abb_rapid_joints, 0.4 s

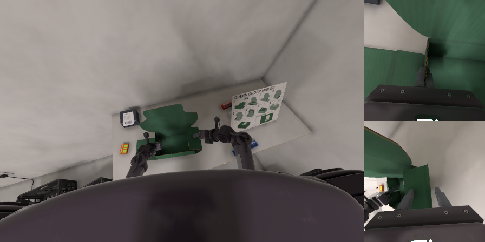R joints -13 1 12 101 -64 -51 59, 418 -141 936, 35 46 -82, -1 -87 -49, 55. L joints -16 3 -11 85 -4 -35 19, 439 133 822, 52 -16 -84, 2 -98 20, 3. Torso joints 939. Base. Head -5 59. Camera 120 -7 1635, 51 -5 -86, -9 -100 0
T_ROB_R: MoveAbsJ [-13.2,1.3,12.1,100.8,-64.2,-50.5,58.6], vmax, fine, tool0;
T_ROB_R: g_MoveTo 55.3;
T_ROB_L: MoveAbsJ [-15.8,2.7,-10.6,84.8,-4.0,-35.4,18.6], vmax, fine, tool0;
T_ROB_L: g_MoveTo 2.5;
Set_torso [939.0];
Set_base [0.0,0.0,0.0];
Set_head [-5.2,58.8];

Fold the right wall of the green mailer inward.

T_ROB_R: MoveAbsJ [-15.3,5.0,-8.1,104.9,-34.6,-60.5,48.2], vmax, fine, tool0;
T_ROB_L: MoveAbsJ [-15.8,2.7,-10.5,84.3,-4.4,-34.8,18.7], vmax, fine, tool0;
T_ROB_L: g_MoveTo 0.0;
Set_base [0.1,-0.1,0.0];
Set_head [-5.4,58.9];
